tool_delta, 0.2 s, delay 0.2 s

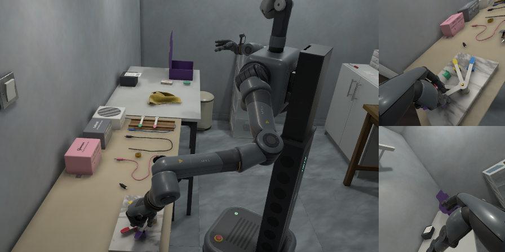R 187 433 1853, -96 26 13, 11 -10 99, 96, tips 17 -13 122, 29 106 123, 6 107 125, -18 107 121. L -103 755 747, 13 99 7, 94 -10 -34, 0, tips 24 -37 125, 25 -61 124, 6 -36 73, -12 -33 68. Camera 818, 2 46 89, 100 -5 0

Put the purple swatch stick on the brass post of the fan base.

R500500500 L499498504500500500500t500493498i500506498m500500501r500500501
